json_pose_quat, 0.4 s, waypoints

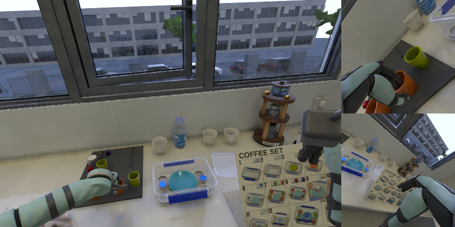R 363 -77 1212, 0 -1 -100, 100 0 0, 81, tips 13 -10 103, 18 89 104, 3 90 105. L 509 470 807, 8 6 -100, -84 -54 -10, 22, tips 13 -22 105, 18 -56 105, 4 -56 105. Base. Camera 153 37 1393, 83 36 -43, 38 -92 -5
{"right": {"position": [0.363, -0.077, 1.212], "rotation": [0.001, 0.707, 0.707, -0.003], "gripper": 0.081, "thumb": [0.013, -0.010, 0.103], "index": [0.018, 0.089, 0.104], "middle": [0.003, 0.090, 0.105]}, "left": {"position": [0.509, 0.470, 0.807], "rotation": [0.045, -0.876, 0.480, -0.022], "gripper": 0.022, "thumb": [0.013, -0.022, 0.105], "index": [0.018, -0.056, 0.105], "middle": [0.004, -0.056, 0.105]}, "base": [0.000, 0.000, 0.000]}

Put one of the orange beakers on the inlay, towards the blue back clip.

{"right": {"position": [0.363, -0.078, 1.212]}, "left": {"gripper": 0.011, "thumb": [0.013, -0.028, 0.105], "index": [0.018, -0.051, 0.105], "middle": [0.004, -0.051, 0.105]}}
